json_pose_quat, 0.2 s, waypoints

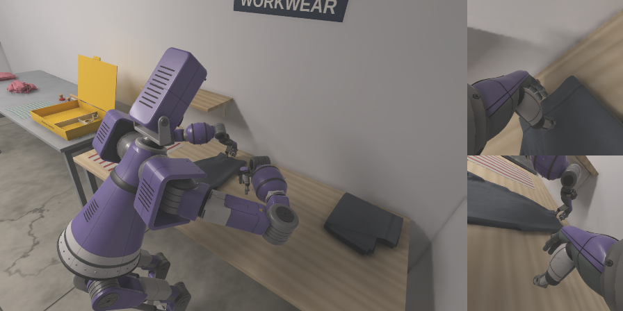R 477 -72 911, 0 0 -100, 44 90 0, 60, tips 15 9 124, 21 84 126, 4 84 125, -13 85 122. L 664 246 840, -4 -1 -100, -97 -22 5, 51, tips 15 -14 124, 21 -80 126, 4 -80 125, -13 -81 121. Base. Camera -180 -687 1639, 58 62 -53, 76 -65 7
{"right": {"position": [0.477, -0.072, 0.911], "rotation": [0.000, 0.227, 0.974, 0.001], "gripper": 0.060, "thumb": [0.015, 0.009, 0.124], "index": [0.021, 0.084, 0.126], "middle": [0.004, 0.084, 0.125], "ring": [-0.013, 0.085, 0.122]}, "left": {"position": [0.664, 0.246, 0.840], "rotation": [0.019, 0.782, -0.623, -0.013], "gripper": 0.051, "thumb": [0.015, -0.014, 0.124], "index": [0.021, -0.080, 0.126], "middle": [0.004, -0.080, 0.125], "ring": [-0.013, -0.081, 0.121]}, "base": [0.000, 0.000, 0.000]}

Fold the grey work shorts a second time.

{"right": {"gripper": 0.061, "index": [0.021, 0.085, 0.126]}, "left": {"position": [0.669, 0.248, 0.831], "gripper": 0.052, "middle": [0.004, -0.079, 0.125]}}
